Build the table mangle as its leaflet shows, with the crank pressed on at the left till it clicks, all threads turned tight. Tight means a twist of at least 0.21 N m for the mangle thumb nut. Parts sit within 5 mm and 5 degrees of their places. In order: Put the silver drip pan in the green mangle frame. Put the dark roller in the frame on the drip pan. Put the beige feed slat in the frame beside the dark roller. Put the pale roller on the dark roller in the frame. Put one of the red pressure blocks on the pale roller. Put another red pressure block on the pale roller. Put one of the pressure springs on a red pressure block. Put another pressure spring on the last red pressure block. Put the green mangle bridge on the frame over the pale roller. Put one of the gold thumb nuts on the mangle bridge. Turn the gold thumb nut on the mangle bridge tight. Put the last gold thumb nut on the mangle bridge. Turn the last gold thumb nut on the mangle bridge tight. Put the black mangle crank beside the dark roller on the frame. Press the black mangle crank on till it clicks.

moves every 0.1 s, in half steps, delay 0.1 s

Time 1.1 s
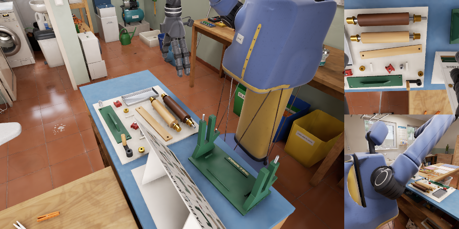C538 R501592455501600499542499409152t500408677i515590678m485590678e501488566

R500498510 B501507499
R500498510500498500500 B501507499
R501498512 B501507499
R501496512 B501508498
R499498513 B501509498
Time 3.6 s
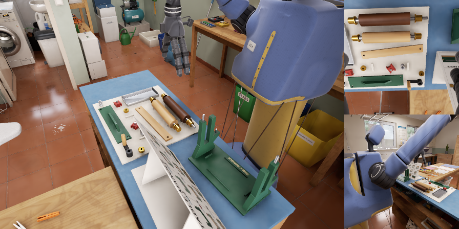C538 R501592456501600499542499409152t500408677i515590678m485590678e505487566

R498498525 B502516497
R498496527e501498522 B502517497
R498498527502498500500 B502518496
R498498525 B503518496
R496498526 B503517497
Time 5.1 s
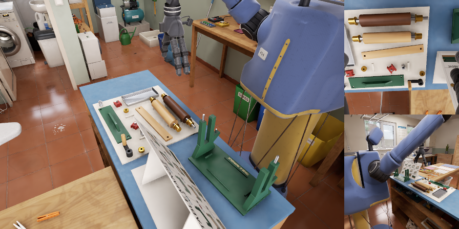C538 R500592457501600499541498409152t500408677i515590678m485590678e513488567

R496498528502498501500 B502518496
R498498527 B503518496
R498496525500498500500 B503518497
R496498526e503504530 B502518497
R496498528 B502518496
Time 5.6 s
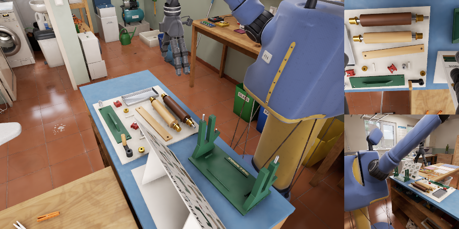C538 R500592457501600499541499409152t500408677i515590678m485590678e516489566

R500496527 B503517496
R498496527500498500500 B503517497
R496498526 B502517497
R498498525 B502517497
R498498527 B503517497
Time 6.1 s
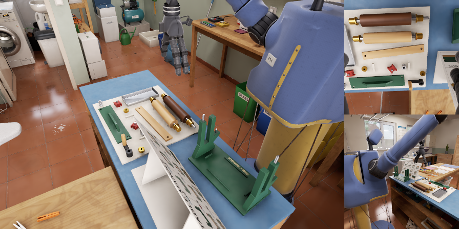C538 R500592458501600498541498409152t500408677i515590678m485590678e520490566

R498498525502498501500 B503517497
R497498523e507500519 B502516496
R499498523e508502523 B502516496
R500496525500500500500e504506526 B502516497
R497496523e504508524 B502516497
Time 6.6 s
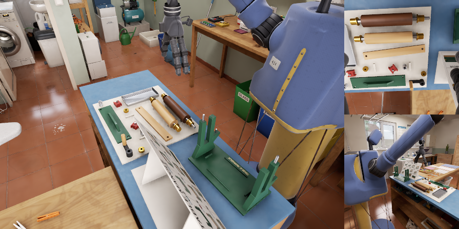C538 R500592458500600499541499409152t500408677i515590678m485590678e524490565

R497498521500498500500e503506522 B502515497
R499498521 B502514497
R499496523 B502514498
R499498523 B502514498
R498498519 B502514497
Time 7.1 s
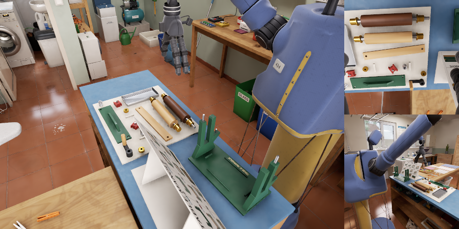C538 R500592458501600499541499409152t500408677i515590678m485590678e528491565

R498498519 B502514497
R498498519502498500500 B502513497
R500498518 B502512498
R500496516 B501512498
R500498516 B501511498
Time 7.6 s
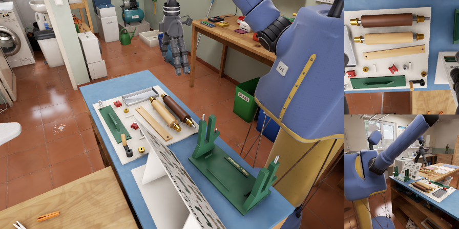C538 R500592458501600499541499409152t500408677i515590678m485590678e531493564

R500496516 B502511498
R500496516e508502517 B502511498
R497498513 B501510498
R501498512500498500500 B501509498
R501498514 B501509498
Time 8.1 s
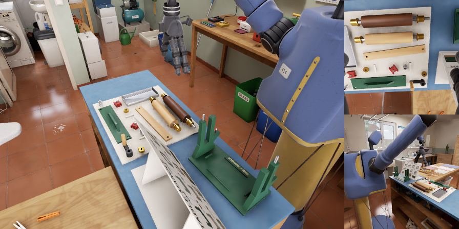C538 R500592458501600499540499408152t500408677i515590678m485590678e535493563

R501498514 B501509498
R500498510 B501508498
R500496508 B501507499
R500496508 B501507499
R500498508 B501506499
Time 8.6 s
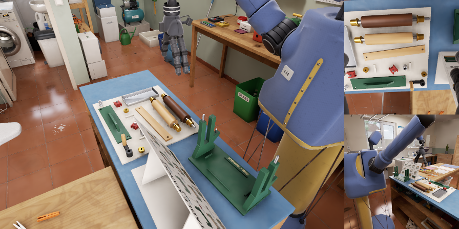C538 R500592459501600499540499408152t500408677i515590678m485590678e537494562

R502498508 B501506499
R502498508 B501505499
R503496505500498502500 B501505499
R503496503 B501504499
R502498501 B500503499
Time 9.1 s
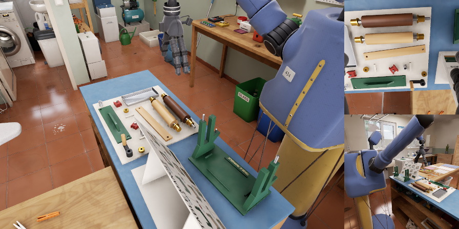C538 R500592459501600499541499409152t500408677i515590678m485590678e538495562

R501498504 B500503499
hold
B500502500
R502498500
hold
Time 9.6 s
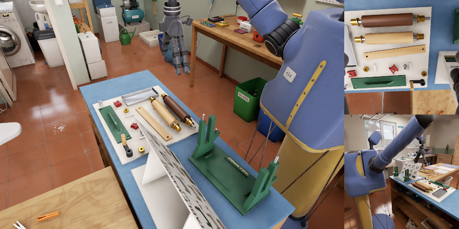C538 R500592459500600499541499409152t500408677i515590678m485590678e539495561

hold
hold
hold
hold
hold
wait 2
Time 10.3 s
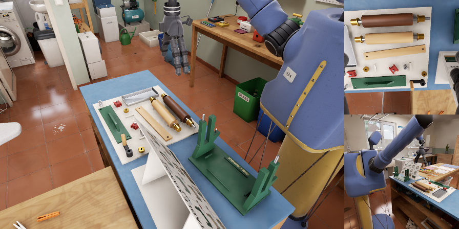C538 R500592459500600499541499409152t500408677i515590678m485590678e539495561

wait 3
R495478505500498500500t500507500i500493500m500493500e519482502
R483464516t500512500i500488500m500488500e535466500
R463488534500496500500t500511500i500489500m500489500e521488511
R444532550t500509499i500490499m500490499e495522524
R434562559500496500500t500507500i500489500m500489500
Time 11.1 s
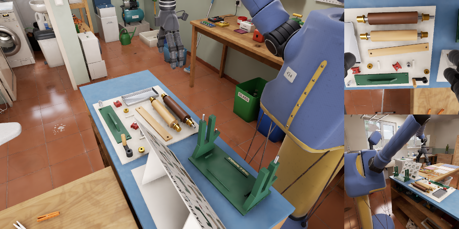C538 R494590464501600499543499410135t500420677i515578679m485578679e544491562

R438572558500496502500t500506500i500489500m500489500
R441574553502494501500t500506500i500488500m500488500
R444572550t500507500i500489500m500489500e474544521
R442572551501496504500t500507500i500489500m500489500e478542522
R443572553501496504500t500508500i500488500m500488500e477550524
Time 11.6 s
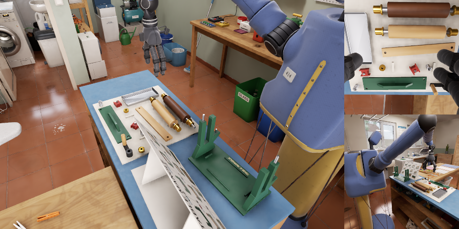C538 R477610479502600499546499411107t500431677i515561678m485561678e538502568

R443574553500496502500t500508500i500488500m500488500e470562528
R441576553500496502500t500509500i500488500m500488500
R442578551500496502500t500509500i500488500m500488500
R449582545500496502500t500510500i500488500m500488500
R459590536501496504500t500509500i500488500m500488500e475550508
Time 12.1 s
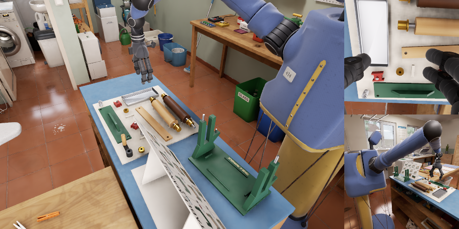C538 R461630494502600499549499413077t500443677i515543678m485543678e531515573

R468592528501496504500t500511500i500488500m500488500
R483582516t500511500i500487500m500487500e473566515
R495564505t500512500i500487500m500487500e473580525
R502536500t500512500i500494500m500494500e482560519
Rt500513500i500495500m500495500e494526508
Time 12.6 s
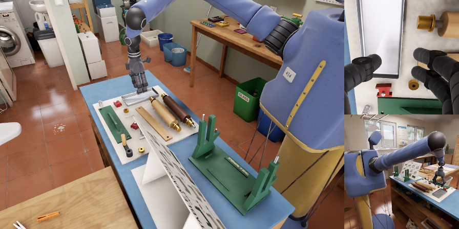C538 R455650499501600500551500414045t500458677i515526678m485526678e524530576

Rt500513500
Rt500502499i500497499m500497499
Rt500508497i500493498m500493498
Rt500503499i500499499m500499499
Rt500510498i500495499m500495499
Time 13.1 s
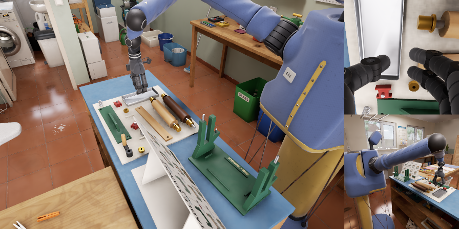C538 R455652499500600500551500414026t500472676i515520678m485520678e524533577

R503496497t500513496i500492497m500492497
Rt500513496i500491497m500491497
Rt500496503i500506502m500506502
Rt500491504i500509503m500509503
hold
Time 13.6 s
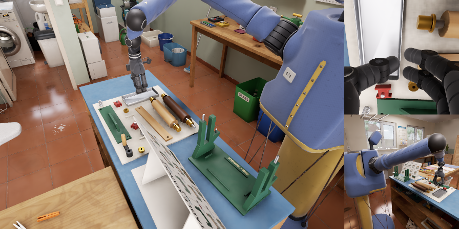C538 R455652499500600500551500414010t500483675i515516676m485516676e524533577

R507506502
R512522507500498500500
R513538511
R511548512
R510548508
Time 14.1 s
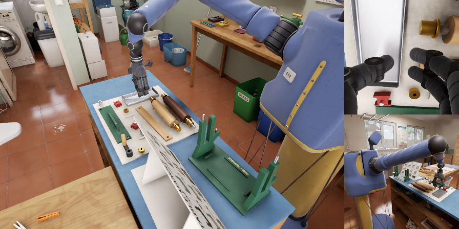C538 R456658501500600500552500415021t500477676i515521678m485521678e524535579

R506542501e488544509
R503534497e488546509
R501524498
R502512500
R504502499
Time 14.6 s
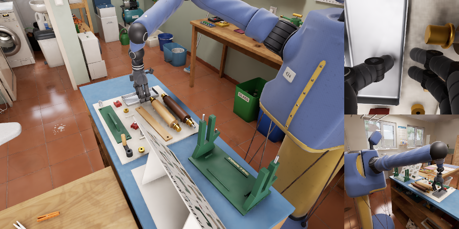C538 R457668501500600500552500415021t500477676i515521678m485521678e521544580

R504498499
hold
hold
Rt500504500i500495500m500495500
hold
Rt500504500
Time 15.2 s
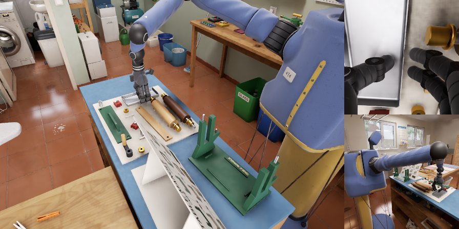C538 R457668502500600500552500415018t500479676i515519678m485519678e521545581

Rt500504500i500495500m500495500
Rt500504500i500495500m500495500
Rt500504500i500495500m500495500
Rt500504500i500495500m500495500
Rt500504500i500495500m500495500
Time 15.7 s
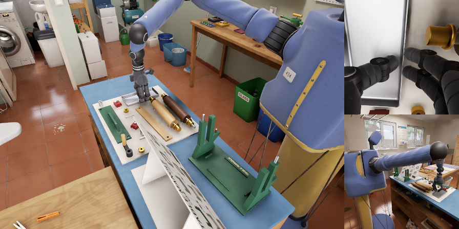C538 R457668501500600500552500415005t500485676i515512678m485512678e521545581

Rt500504500i500495500m500495500
Rt500499500i500499500m500499500
Rt500507497i500494497m500494497
Rt500515493i500488494m500489494
Rt500521489i500485492m500485492
Rt500519490m500486493
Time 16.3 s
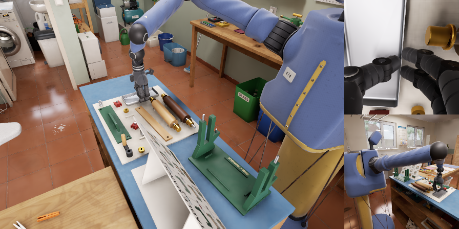C538 R457668502500600500552500415000t500488676i515508678m485508677e521545581

R503486497t500519490i500485493m500485493
R503470497t500519491
R504446499500498500500
R504422499500494500500e515470505
R510404489500486500500e516458498
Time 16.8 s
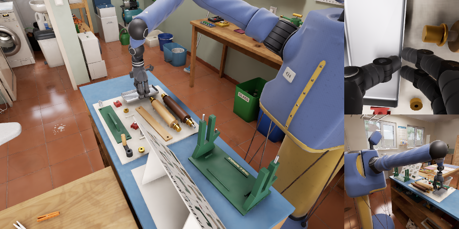C538 R457661502500600499553499415000t500488676i515508677m485508677e523543582

R521396476502478500500e515452492
R534400461502470501500e513450487
R547410448502468501500
R559422437502468500500
R564432431500470498500e504456472
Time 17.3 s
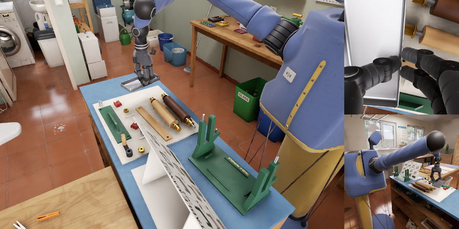C538 R465637493499600500571501429000t500488676i515508677m485508677e527530580

R569442426500470498500e509434461
R572450423500470500500e510432456
R573452419500470500500e502450458
R573456419500470500500e498462459
R571458419500468500500e496464458
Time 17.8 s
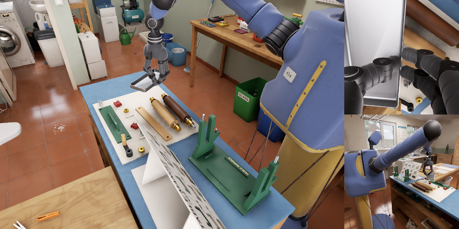C538 R483623473498600499587501451000t500488676i515508677m485508677e530515571

R574460421500466498500e496466456
R575462418500466498500e495466454
R576464416500466500500e496464450
R575466416500464500500e497466445
R576468416500464500500e497468443
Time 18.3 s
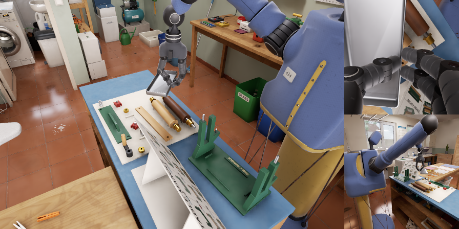C538 R502614452498600500598502480000t500488676i515508677m485508677e529503557

R576470416500464498500e496468441
R576472416500466498500e495468437
R576476414498466500500e497470435
R578480413498466500500e498472431
R578482413500466500500e497474427
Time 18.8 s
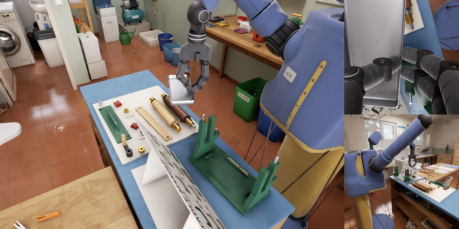C538 R521607431497600499599503511000t500488676i515508677m485508677e529493539

R578482413500466500500e498476422
R578486413500468498500e488492423
R578488413500470498500e485496419
R576492412498472500500e492494416
R577498411498472500500e501488409
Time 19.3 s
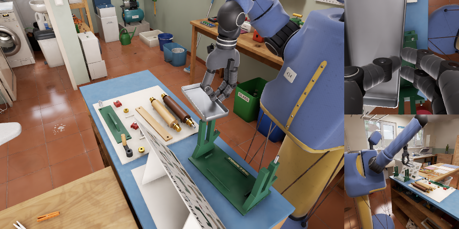C538 R541603409497600499592503540000t500488676i515508677m485508677e529487517

R578512415500472500500e500494405
R575530418500474500500e494504399
R565554427498482500500e484520401
R553576440498492499500e476534407
R539592458e468546417
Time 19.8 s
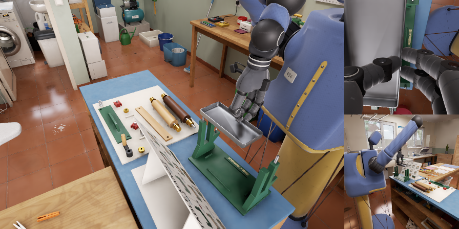C538 R559612388496600499582504557000t500488676i515508677m485508677e529485489

R526602473e460556429
R515608486e456564438
R507612494498500500500e456570445
R503612497e459572448
R502610500498500500500e462574452
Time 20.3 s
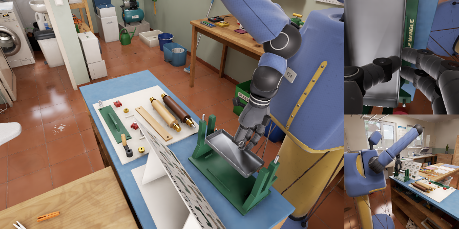C538 R564640383497600499582503558000t500488676i515508677m485508677e521499469

R502596500e467568458
R502578500e474558467
R504550499e483540479
R504520499e490518494
hold
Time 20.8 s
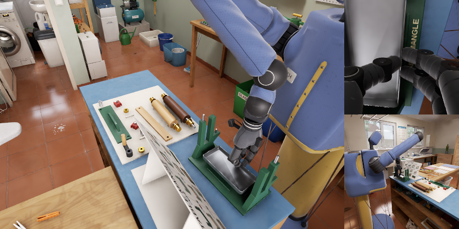C538 R564661383497600498582503558000t500488676i515508677m485508677e514514458

hold
R502498500
R500502500502498501500
R500504500506498501500
R500506502510498500500t500520490m500486494
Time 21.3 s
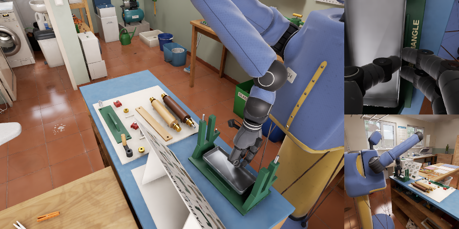C538 R564661383497600499581503558000t500488676i515508677m485508677e514514457

R500506502512498499500
R500508500
R500508500504498499500
R502508500
R505504497
